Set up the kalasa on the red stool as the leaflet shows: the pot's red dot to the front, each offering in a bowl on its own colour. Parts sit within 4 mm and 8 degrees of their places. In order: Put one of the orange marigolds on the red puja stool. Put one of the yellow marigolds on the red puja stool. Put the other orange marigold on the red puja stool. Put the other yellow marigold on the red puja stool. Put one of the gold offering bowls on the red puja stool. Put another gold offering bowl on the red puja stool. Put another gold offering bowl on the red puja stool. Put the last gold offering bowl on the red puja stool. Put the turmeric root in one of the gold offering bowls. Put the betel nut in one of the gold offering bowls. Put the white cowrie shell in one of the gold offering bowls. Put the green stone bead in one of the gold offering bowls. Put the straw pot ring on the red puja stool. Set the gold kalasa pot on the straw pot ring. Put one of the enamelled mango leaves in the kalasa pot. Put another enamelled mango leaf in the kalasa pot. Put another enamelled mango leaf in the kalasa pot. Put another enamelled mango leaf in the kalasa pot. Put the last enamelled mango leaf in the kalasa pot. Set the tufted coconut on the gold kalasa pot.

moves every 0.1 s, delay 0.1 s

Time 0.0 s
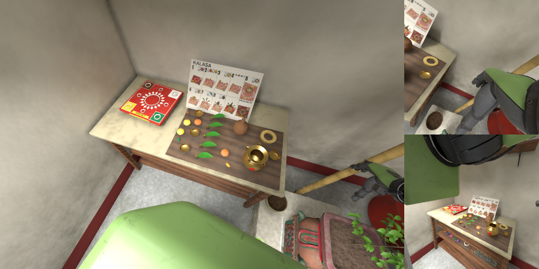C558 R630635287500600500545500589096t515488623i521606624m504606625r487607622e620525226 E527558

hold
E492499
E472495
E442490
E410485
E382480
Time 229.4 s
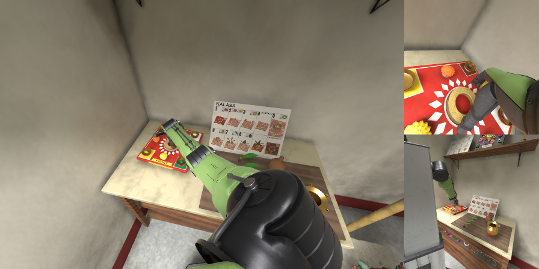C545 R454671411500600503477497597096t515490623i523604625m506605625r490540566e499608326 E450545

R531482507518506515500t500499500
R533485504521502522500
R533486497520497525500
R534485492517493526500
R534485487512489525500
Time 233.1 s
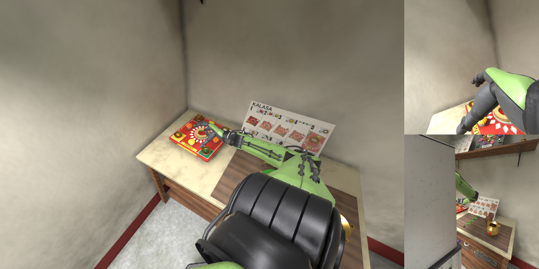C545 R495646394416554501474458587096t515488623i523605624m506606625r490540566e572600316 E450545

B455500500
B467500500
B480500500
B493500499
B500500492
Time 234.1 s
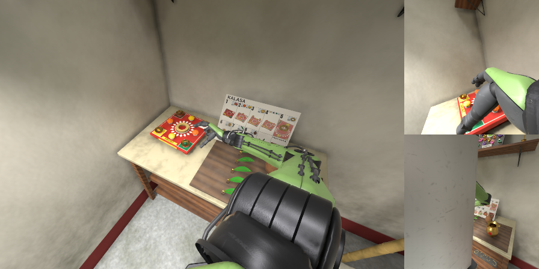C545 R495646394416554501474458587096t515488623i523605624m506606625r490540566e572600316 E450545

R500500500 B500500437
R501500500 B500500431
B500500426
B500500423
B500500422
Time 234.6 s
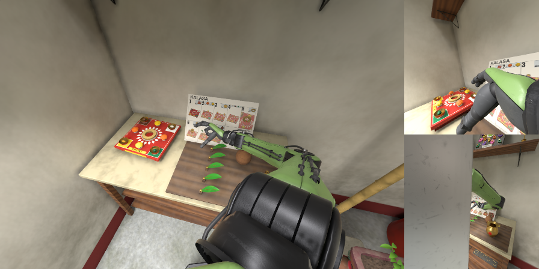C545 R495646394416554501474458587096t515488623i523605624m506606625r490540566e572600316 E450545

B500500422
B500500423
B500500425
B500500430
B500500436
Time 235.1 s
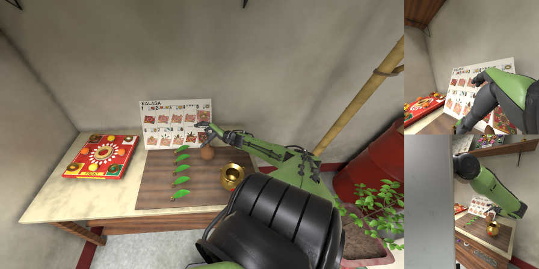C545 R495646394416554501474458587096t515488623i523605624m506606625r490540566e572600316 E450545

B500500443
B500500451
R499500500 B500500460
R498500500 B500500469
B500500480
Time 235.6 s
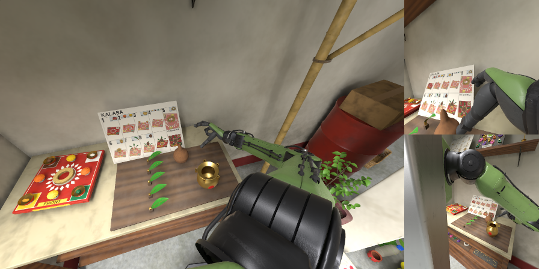C545 R495646394416554501474458587096t515488623i523605624m506606625r490540566e572600316 E450545

B500500491
R498499499
hold
hold
hold
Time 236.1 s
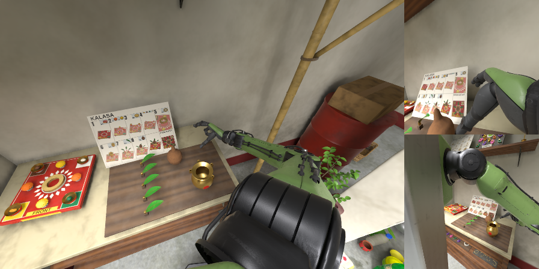C545 R495646394416554501474458587096t515488623i523605624m506606625r490540566e572600316 E450545

R503500495497498502500
R506500488494495504500
R511500477488492507500
R517500466482488509500
R522504457478487510500
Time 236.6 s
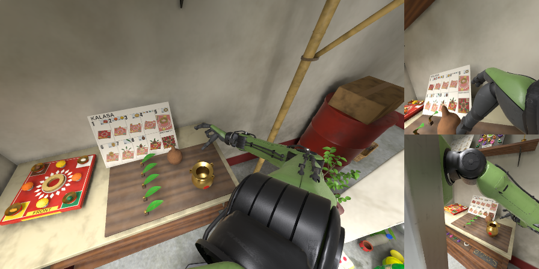C545 R497646388413548490470465589096t515488623i523605624m506606625r490540566e574599315 E450545

R525511453477489509500
R527522451480493507500
R528530453484497505500
R525532458489501503500
R521531463493503502500
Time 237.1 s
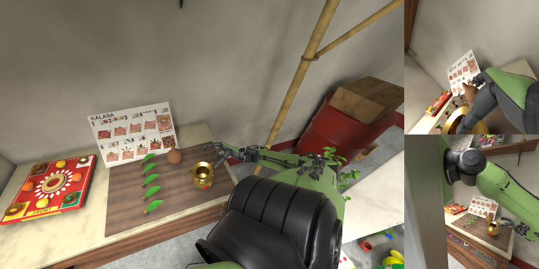C545 R511654362411525462459494591096t515488623i523605624m506606625r490540566e580599307 E450545

R515523473496503501500
R509513483
R504506493
hold
R500499500499500500500
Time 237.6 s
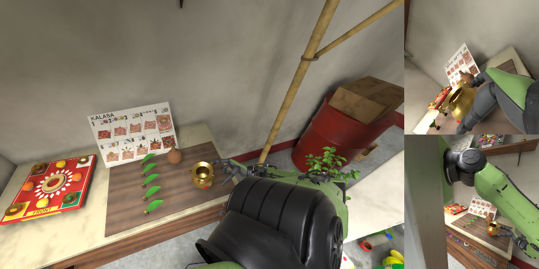C545 R518665350409521464463500593096t515488623i523605624m506606625r490540566e582605298 E450545

hold
hold
R499500500
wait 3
Rt500497499i500504499m500501499r500500501
Rt500489495i499513494m500508496r499500513
Rt500482489i498519487m499517489r497525542
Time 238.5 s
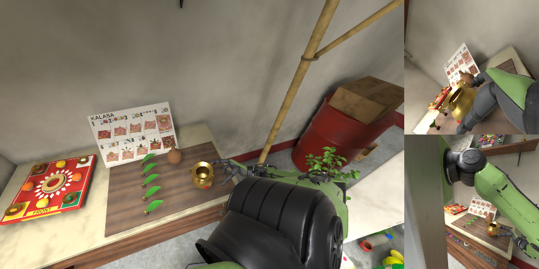C545 R518665350409520464463500593096t515488623i523607624m506606625r490540566e582604298 E450545

Rt500480486i498518486m498519487r496562547
Rt500486488i498511491m498512491r498588522
Rt502492493i499507494m499510493
Rt499497497i500503497m500506496r501534488
Rm500504497r501510494
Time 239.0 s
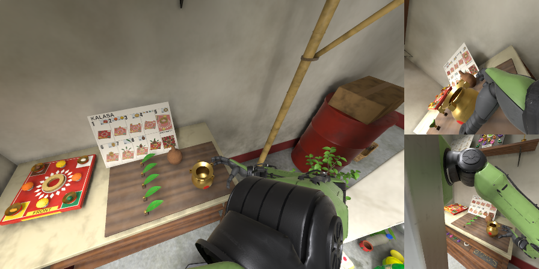C545 R518665350409520464463500593096t516465608i521628609m504627611r487621610e582605298 E450545

Rt499503503i500495504m500495504r500498503
R496502499500501500500t500504504r500496504
R491504498500502500500t500505504
R485507497501504500500t500505503i500497501m500498500
R479510496501505500500t500501500i500499500m499500500
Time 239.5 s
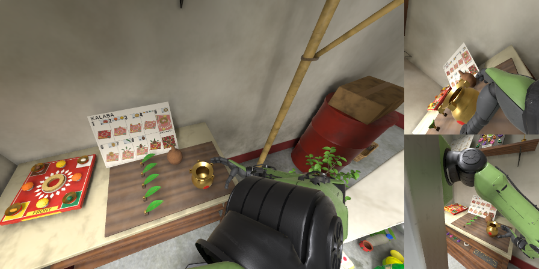C545 R516666350408520465465500593096t515467610i521625612m504625613r487626609e582605297 E450545

R476512495500506499500t500501500i500498501m500499500
R476512495500507499500t500506503i500495503m500497502
R478511496500506500500t500511506i500492504m500495502
R481509496500505500500t500498499i500500501m500499501r500497502
R486507496500504499500t500496499i500504499m500501500
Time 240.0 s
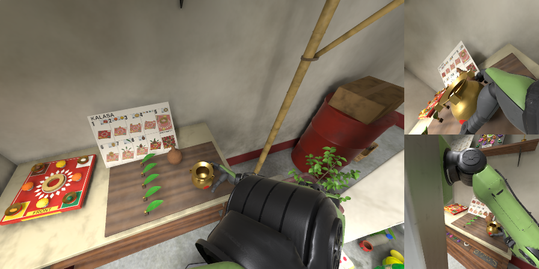C545 R504672348405521476475500597096t515475614i521619615m504622614r487626609e578613291 E450545

R491505498t500501501i500500501m500499500
R496502499500501500500t500499500i500501500m500501500
Rt500504502i500496502m500498501
Rt500497498i500502498m500502500
R500500500t500500501i500496503m500497503r500497503
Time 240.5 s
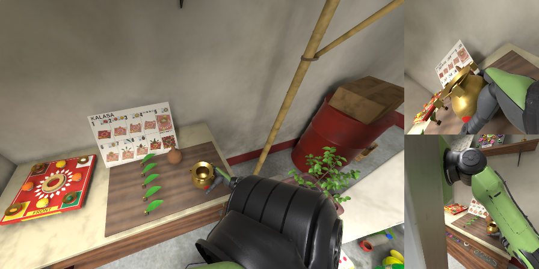C545 R499674347404521480479500598096t515474615i521620615m504622615r487623611e576616288 E450545

Rt500502502m500497503r500496503
Rt500502501m500495504r500495504
Rt500502501i500499501m500495504r500495504
Rt500502501i501500500m500495504r500495503
Rt500503502m500494504r500494503
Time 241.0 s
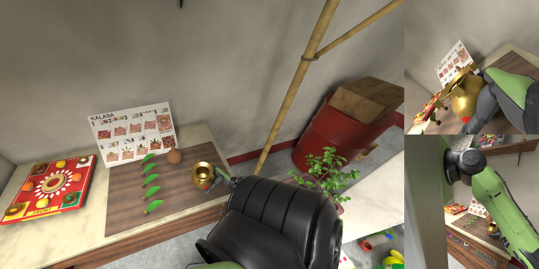C545 R499674347404521480479500598096t515475616i521618617m504617619r488618615e576616288 E450545

R499500499t500503502m500499500r500494503
Rt500504502
Ri499500500m500501498r500496502
Rt500503502r500496502
Rt500502502
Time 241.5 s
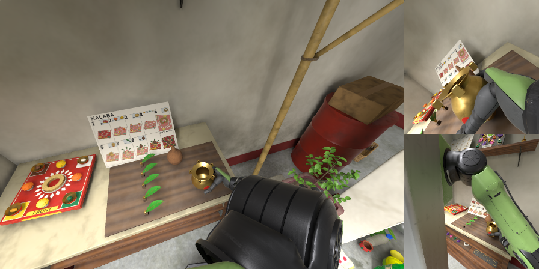C545 R499674347404521480479500598096t515480619i522618617m504615620r488610620e576616288 E450545

Rt500504503r500502500
R500500500t500506503r500502499
Rt500509503
Rt500508503
Rt500501500i500499500
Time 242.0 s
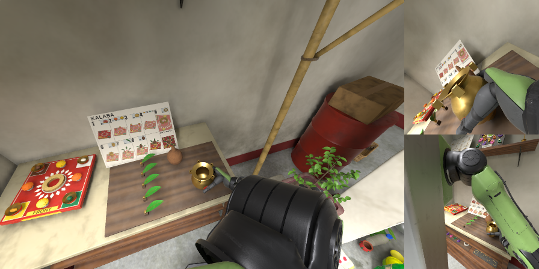C545 R499674347404521480479500598096t515487623i521618617m504616620r487611620e576616288 E450545

Rt500511503i500492503m500495501r500499501
Rt500524504i500486505m500491502r500497501
Rt501535503i500482506m500488502r500496501
Rm501488503r500498500
R499500500t500530502i499482505m501487502r500496501
Rr501495502
Rt499529502m501487502
R500499500
R500496500500499500500i499484505r500499500
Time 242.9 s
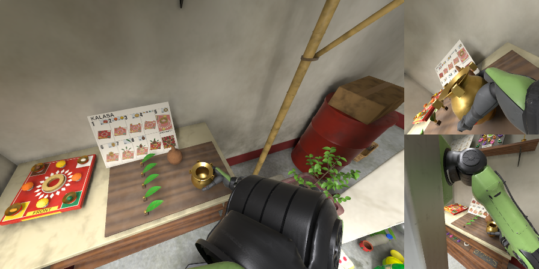C545 R499674347404521480479500598096t516495625i521613619m503614620r487609620e576616288 E450545

R499491500500497500500
R498482502499495500500
R495477503498494501500t503529502r501495501
R480478503499497501500
R464481503500502500500
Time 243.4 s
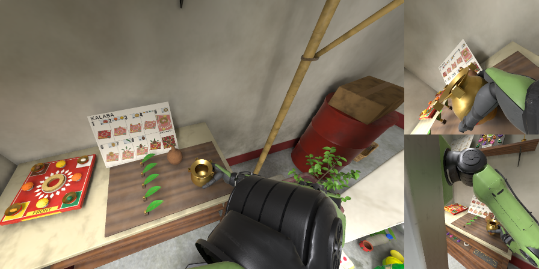C545 R498667347406520473473502596096t513495625i521613619m503614620r487610620e579611292 E450545

R453484503501506500500
R449486502501509500500
R449485501501510500500
R451483501501510500500
R452480503501510500500
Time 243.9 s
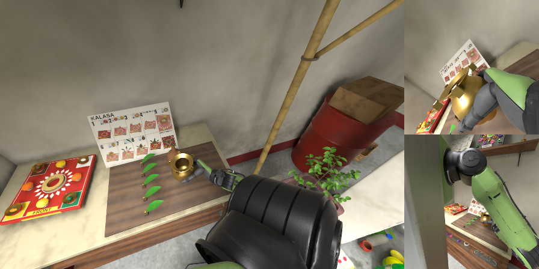C545 R474658349403520484484501599096t514495624i521613619m503614620r487609620e572618289 E450545

R453478504501509501500
R459480504501507501500t503529503i498484505r501495502
R467484503501505500500
R478488502501504500500
R487492501r501497501
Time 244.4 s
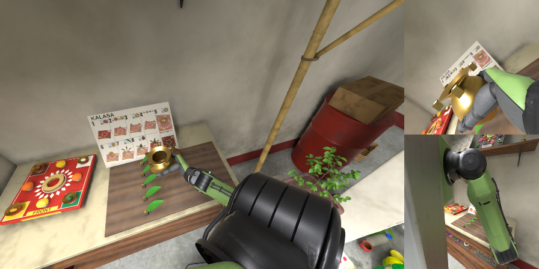C545 R451649352402520499499500600096t514494625i521613619m503614620r487609620e555630283 E450545

R494496500500501500500
hold
hold
hold
R500499499 B500500502
B500500509
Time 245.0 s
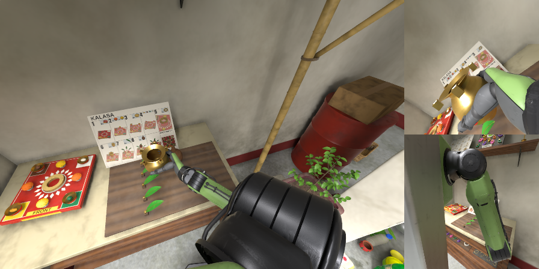C545 R447647352402520501501500600096t515494625i521613619m503614620r487609620e551632282 E450545

B500500521
R499499499t502528503i498484505m503487503r501497501 B500500532
B500500542
B500500551
R499499499 B500500559
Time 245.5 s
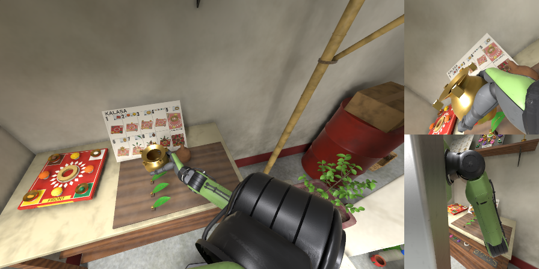C545 R447647352402520501501500600096t515494625i520614619m503614621r487609620e551632282 E450545

B500500565
B500500570
B500500574
B500500577
B500500578
